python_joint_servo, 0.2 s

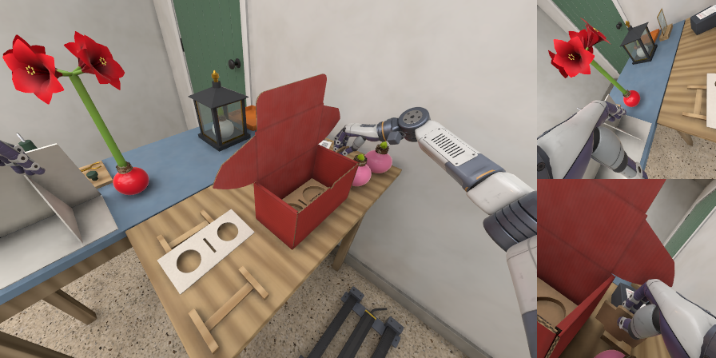R joints 75 46 -64 57 120 -57 -50, 722 -282 912, 17 37 -91, 64 66 39, 2, tips 16 37 125, 21 55 127, 4 53 125, -13 49 122, -28 50 109. L joints 14 86 26 121 88 -94 29, 413 412 1062, 0 0 -100, -100 0 0, 96, tips 15 12 123, 21 -106 124, 4 -106 125, -13 -107 122, -28 -104 102. Torso joints 575. Base. Head -4 40. Camera 135 -6 1297, 76 -5 -64, -6 -100 0
right.servo_j([1.302, 0.796, -1.109, 0.989, 2.095, -0.990, -0.869])
right.gripper.move(0.002)
right.move_thumb(0.016, 0.037, 0.125)
right.move_index(0.021, 0.055, 0.127)
right.move_middle(0.004, 0.053, 0.125)
right.move_ring(-0.013, 0.049, 0.122)
right.move_little(-0.028, 0.050, 0.109)
left.servo_j([0.249, 1.495, 0.447, 2.108, 1.537, -1.647, 0.505])
left.gripper.move(0.096)
left.move_thumb(0.015, 0.012, 0.123)
left.move_index(0.021, -0.106, 0.124)
left.move_middle(0.004, -0.106, 0.125)
left.move_ring(-0.013, -0.107, 0.122)
left.move_little(-0.028, -0.104, 0.102)
torso.move(0.575)
base.move(0.000, 0.000, 0.000)
head.move(-0.062, 0.697)

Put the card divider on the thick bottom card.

right.servo_j([1.363, 0.887, -1.173, 1.192, 1.966, -0.883, -0.559])
right.gripper.move(0.000)
right.move_thumb(0.016, 0.051, 0.120)
right.move_index(0.020, 0.046, 0.124)
right.move_middle(0.004, 0.052, 0.124)
right.move_ring(-0.012, 0.047, 0.120)
left.servo_j([0.248, 1.496, 0.445, 2.107, 1.536, -1.645, 0.504])
head.move(-0.061, 0.695)
